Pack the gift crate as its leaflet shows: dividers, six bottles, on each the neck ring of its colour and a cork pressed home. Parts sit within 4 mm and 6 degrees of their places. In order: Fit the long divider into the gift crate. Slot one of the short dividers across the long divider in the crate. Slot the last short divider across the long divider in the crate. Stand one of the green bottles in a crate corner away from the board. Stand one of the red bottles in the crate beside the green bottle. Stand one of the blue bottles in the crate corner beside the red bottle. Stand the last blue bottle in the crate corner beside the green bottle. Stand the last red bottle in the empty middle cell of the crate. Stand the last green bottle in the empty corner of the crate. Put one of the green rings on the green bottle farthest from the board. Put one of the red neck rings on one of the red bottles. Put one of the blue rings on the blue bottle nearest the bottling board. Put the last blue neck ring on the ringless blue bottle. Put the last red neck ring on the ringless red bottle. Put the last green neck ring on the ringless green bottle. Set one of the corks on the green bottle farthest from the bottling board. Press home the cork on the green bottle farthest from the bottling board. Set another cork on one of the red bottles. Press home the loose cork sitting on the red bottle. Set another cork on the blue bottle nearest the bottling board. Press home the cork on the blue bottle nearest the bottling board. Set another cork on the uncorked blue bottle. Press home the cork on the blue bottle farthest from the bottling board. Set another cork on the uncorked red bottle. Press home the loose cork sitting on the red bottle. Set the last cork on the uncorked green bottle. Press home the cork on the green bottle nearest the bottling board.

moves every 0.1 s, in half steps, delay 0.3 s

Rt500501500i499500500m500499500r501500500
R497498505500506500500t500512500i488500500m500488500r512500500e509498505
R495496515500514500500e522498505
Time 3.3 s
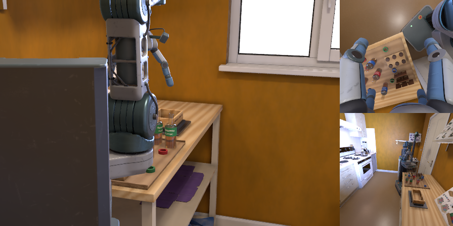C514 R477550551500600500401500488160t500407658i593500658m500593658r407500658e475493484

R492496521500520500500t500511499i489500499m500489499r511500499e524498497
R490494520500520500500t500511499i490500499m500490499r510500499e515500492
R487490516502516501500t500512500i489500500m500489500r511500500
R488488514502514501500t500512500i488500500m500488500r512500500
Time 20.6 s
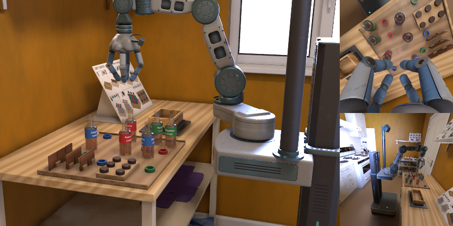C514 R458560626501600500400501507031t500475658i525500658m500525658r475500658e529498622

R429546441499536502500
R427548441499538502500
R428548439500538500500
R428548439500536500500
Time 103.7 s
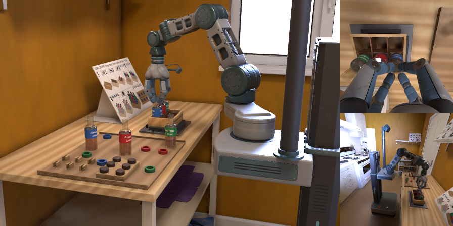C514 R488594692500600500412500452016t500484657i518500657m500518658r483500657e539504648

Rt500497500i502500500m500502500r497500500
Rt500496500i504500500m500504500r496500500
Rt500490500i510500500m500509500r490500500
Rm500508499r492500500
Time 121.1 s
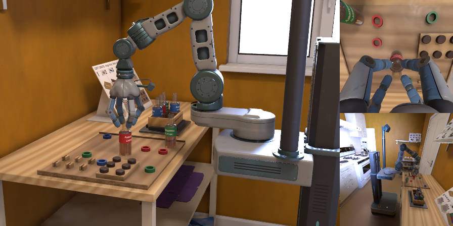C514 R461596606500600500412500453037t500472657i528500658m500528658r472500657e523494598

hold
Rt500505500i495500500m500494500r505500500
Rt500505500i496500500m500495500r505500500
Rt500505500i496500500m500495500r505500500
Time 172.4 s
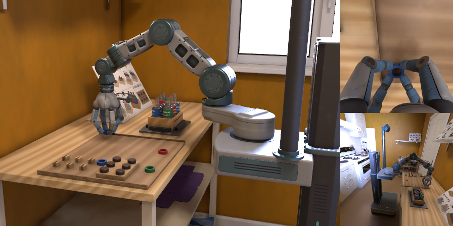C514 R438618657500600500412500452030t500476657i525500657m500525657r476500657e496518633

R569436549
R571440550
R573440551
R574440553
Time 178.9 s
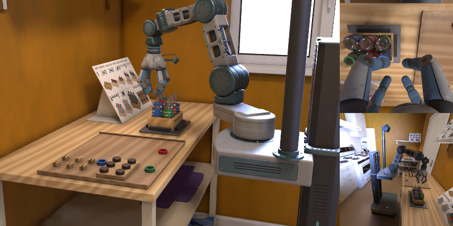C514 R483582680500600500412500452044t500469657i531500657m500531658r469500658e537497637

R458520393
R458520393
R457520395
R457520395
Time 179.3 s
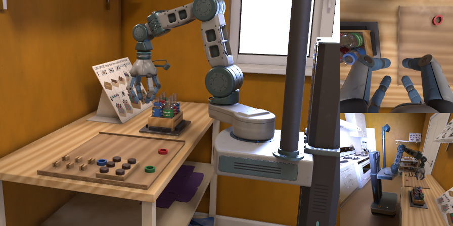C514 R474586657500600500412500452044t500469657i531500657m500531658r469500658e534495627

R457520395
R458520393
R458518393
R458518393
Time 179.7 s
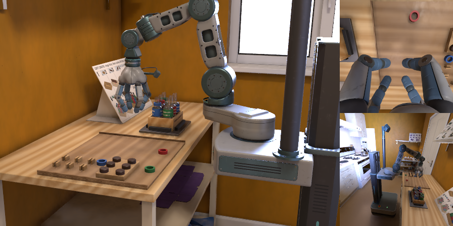C514 R465590635500600500412500452044t500469657i531500657m500531658r469500658e529495619

R457520395
R457522395
R457522395
R459526400
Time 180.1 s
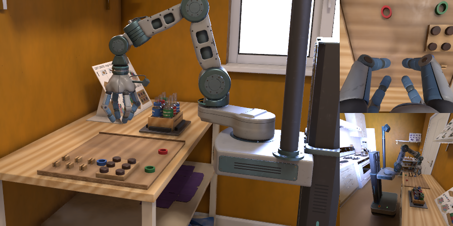C514 R455595612500600500412500453044t500469657i531500657m500531658r469500658e521496611

R461532409
R471538429
R482538455
R492526480
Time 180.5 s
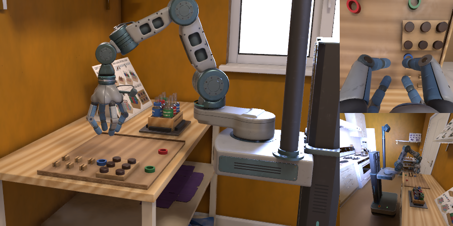C514 R447600591500600500412501453044t500469657i531500657m500531658r469500658e510498601

R498512495
R500502500
hold
hold
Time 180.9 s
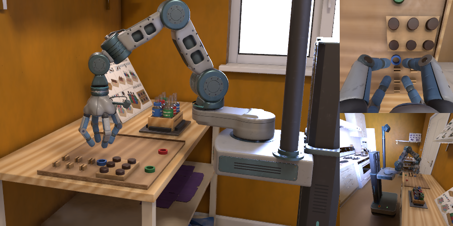C514 R443606582500600500412500452044t500469657i531500657m500531658r469500658e502501594

hold
Rt500506500i494500500m500494500r506500500
Rt500512500i488500500m500488500r512500500
Rt500512500i488500500m500487500r512500500
Rt500502499i497500499m500496499r504500499
Rt500505498i492500497m500491497r509500497
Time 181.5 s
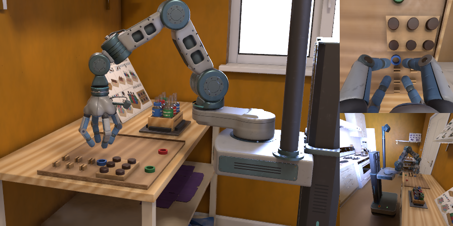C514 R443607582500600500412500452041t500470657i530500657m500530658r470500658e502502594

Rt500502499i498500499m500497499r503500499
Rt500505499i494500498m500493498r507500498
Rt500504499i495500498m500495498r505500498
Rt500503499
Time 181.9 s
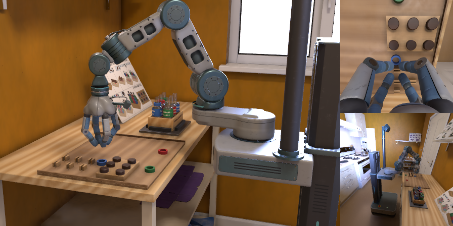C514 R443607582500600500412500452022t500479657i521500657m500520657r480500657e502501594

Rt500498502i502500502m500504502r496500502
R500500500500502500500t500498501i502500501m500501501r499500501
R501502503500510500500t500501499i498500499m500497499r503500499
R501506503500522500500t500501500i501500501m500501500r499500500e499504506
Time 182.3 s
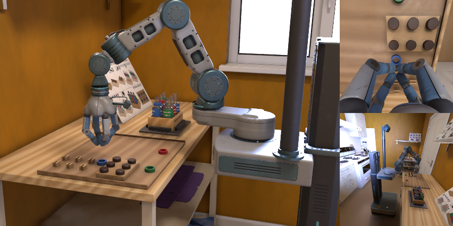C514 R443607582500600500412500452009t500485655i514500654m500513655r487500655e502501594

R500508504500532500500t500503499i497500499m500497498r503500498
R501510507500536500500i497500499m500497499r503500499
R503514508500538500500t500498501i503500502m500504502r496500502
R503516508500540500500m500505503
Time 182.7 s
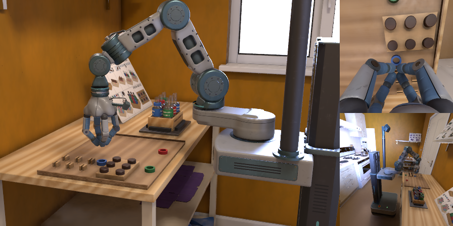C514 R443607583500600500407500462010t500485656i515500655m500514655r486500655e502502595

R504518511500540500500t500497502
R504520511500538500500
R504520509500538500500
R502520510499538502500
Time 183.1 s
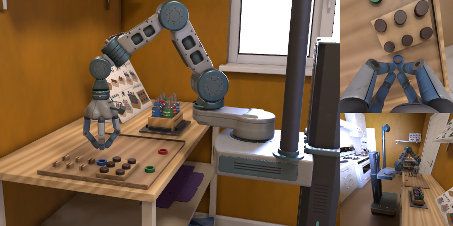C514 R443610584500600500401500490014t500484657i517500657m500516657r484500657e501502595

R501520507499534502500
R502518505500528500500
R501516503500516500500
R500514500500506500500
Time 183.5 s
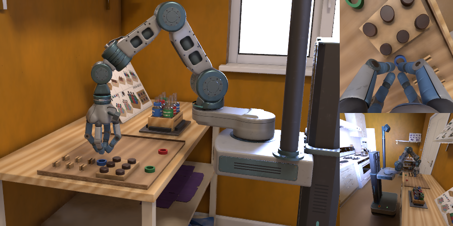C514 R444615586500600500402500518015t500483658i517500657m500517657r483500657e499503595

R500512500
R500512500
R500510500
R500508500
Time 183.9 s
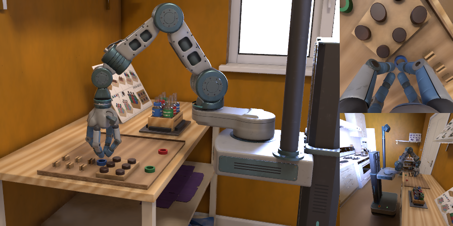C514 R444618587500600500404500528015t500483658i517500657m500517657r483500657e498504595

R500506500
R500506500
R502506501
R502506501
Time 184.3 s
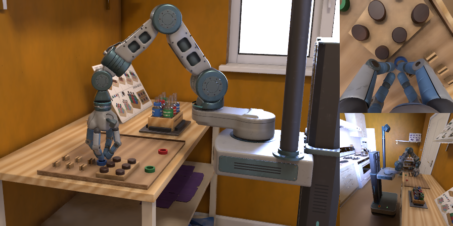C514 R444620587500600500404500528015t500483658i517500657m500517657r483500657e496505594

hold
R499502502
R504500511
R509500522
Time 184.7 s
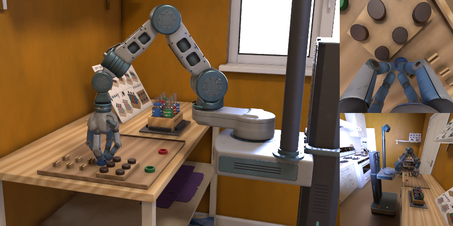C514 R444621587500600500404500528015t500483658i517500657m500517657r483500657e496505594

R512500529
R512500529
R513498527
R513498527
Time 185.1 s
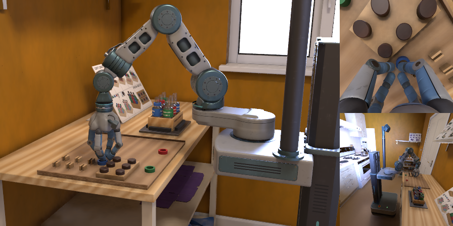C514 R446622590500600500404500528015t500483658i517500657m500517657r483500657e496505596

R512500529
R511502526
R508500515
hold
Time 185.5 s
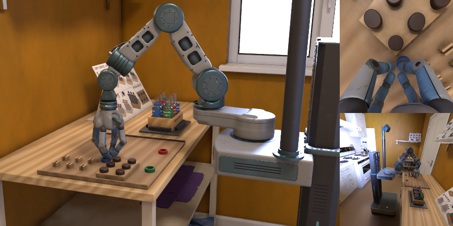C514 R448621596500600500404500528015t500483658i517500657m500517657r483500657e498504599

R500498500
R498492499
R500480500
R500468500
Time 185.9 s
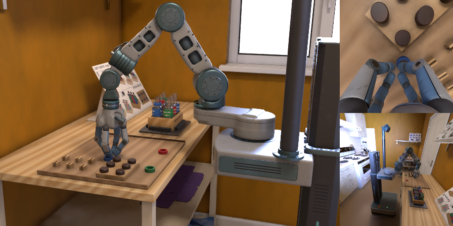C514 R450621598500600500404500528015t500483658i518500657m500517657r483500657e499504601

R500456500
R500452500
R500468500
hold
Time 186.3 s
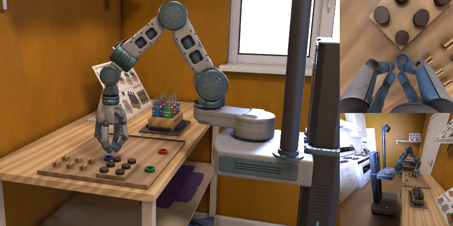C514 R450616598500600500404500528015t500483658i518500657m500517657r483500657e502502601

hold
hold
R496490489500486500500t500494500i506500500m500506500r494500501
R494480477500472500500t500486500i514500500m500514500r486500501
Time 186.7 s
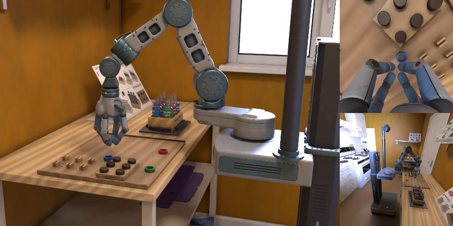C514 R449611598500600500404500528015t500483658i518500657m500517657r483500657e506500601

R491478473500466500500m500513500r487500500
R494482477500468500500
R497490487500478500500
hold
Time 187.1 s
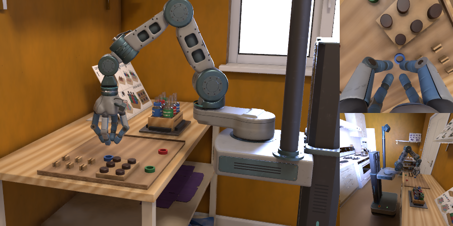C514 R449608595500600500401500515033t500473658i526500657m500525658r475500658e506500601

hold
hold
R497516501
R497536501
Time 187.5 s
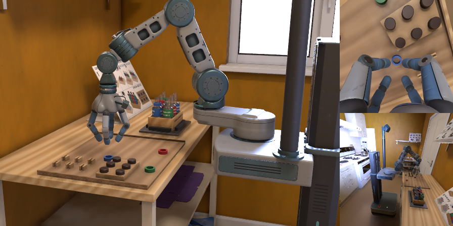C514 R448607593500600500400500502043t500469658i531500657m500531658r469500657e507499600

R498556499
R498562499
R500552500
R500538500
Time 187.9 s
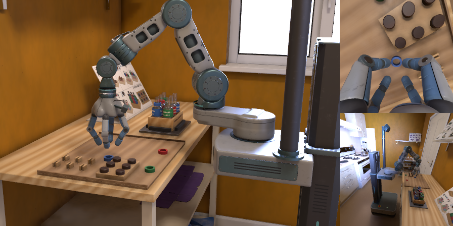C514 R447612593500600500400500503043t500469658i531500657m500531658r469500657e504501599

R500526500
R502520501
R500510500
R500504500
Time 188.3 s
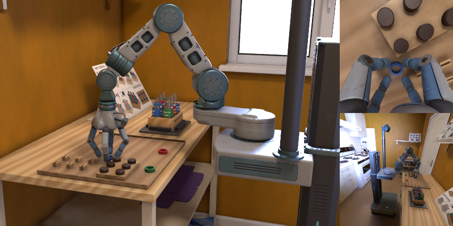C514 R447622593500600500400500503044t500469658i531500657m500531658r469500657e498504598

hold
Rt500499500
Rt500504500i495500500m500495500r504500500
hold
Rt500505500i495500500m500495500r504500500
Rt500505500i495500500m500495500r504500500
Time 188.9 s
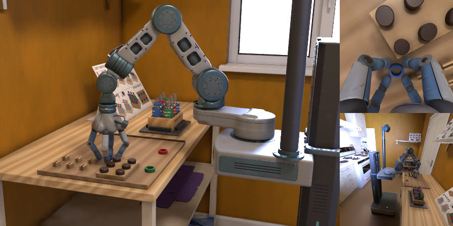C514 R447623593500600500400500503043t500469657i531500657m500531657r469500657e496505598

Rt500505500i495500500m500495500r504500500
Rt500505500i495500500m500495500r505500500
Rt500502499i497500499m500497499r503500499
Rt500504497i492500496m500492496r507500496
